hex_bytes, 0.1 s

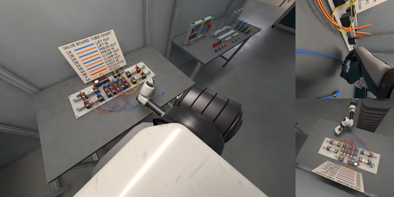R 42 673 495, 53 80 28, -46 0 89, 3, tips 17 33 107, 18 58 109, 7 45 63, -11 43 56, -22 42 51. Base. Head -45 60. Camera 695, 0 87 50, 100 0 0

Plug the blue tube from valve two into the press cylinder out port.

81C7FD8297FE7F280CFFF800800800800800800800800800800800800800800800800800800800800
